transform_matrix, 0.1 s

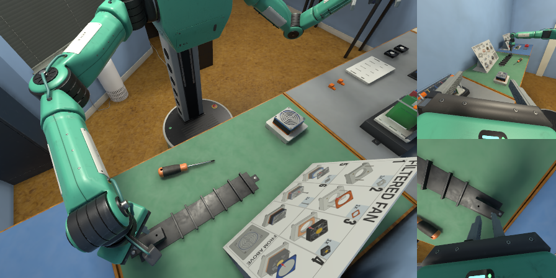R 724 -532 87, 0 1 -100, 61 -79 0, 24. L 542 465 325, 52 -83 -18, -85 -48 -23, 110. Base. Camera 884 -405 630, -49 27 -83, 53 85 -4
right matrix: 0.790 0.613 0.001 0.724 0.613 -0.790 0.006 -0.532 0.005 -0.004 -1.000 0.087; gripper: 0.024
left matrix: -0.108 -0.847 0.520 0.542 -0.279 -0.476 -0.834 0.465 0.954 -0.235 -0.185 0.325; gripper: 0.110
base: 0.000 0.000 0.000

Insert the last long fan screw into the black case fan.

right matrix: 0.703 0.711 -0.001 0.726 0.711 -0.703 0.006 -0.549 0.004 -0.005 -1.000 0.078
left matrix: -0.109 -0.847 0.520 0.542 -0.279 -0.476 -0.834 0.465 0.954 -0.236 -0.184 0.325
